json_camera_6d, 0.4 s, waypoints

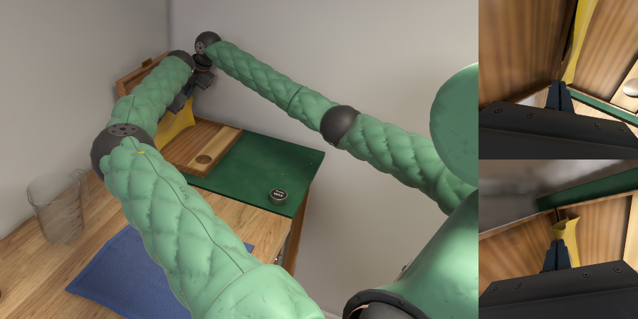R -181 -220 1490, -41 65 64, 82 57 -5, 2. L -255 -127 1345, -42 64 64, 81 58 -5, 2. Base. Camera 1719, 6 -82 -57
{"right": {"position": [-0.181, -0.220, 1.490], "rotation": [0.400, -0.503, 0.767, 0.819, 0.572, -0.052], "gripper": 0.002}, "left": {"position": [-0.255, -0.127, 1.345], "rotation": [0.401, -0.501, 0.767, 0.815, 0.578, -0.048], "gripper": 0.002}, "base": [0.000, 0.000, 0.000]}

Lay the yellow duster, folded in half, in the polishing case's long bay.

{"right": {"position": [-0.132, -0.154, 1.509], "rotation": [0.401, -0.500, 0.768, 0.800, 0.599, -0.027], "gripper": 0.000}, "left": {"position": [-0.207, -0.060, 1.364], "rotation": [0.403, -0.502, 0.765, 0.800, 0.600, -0.027], "gripper": 0.000}, "base": [0.000, 0.000, 0.000]}
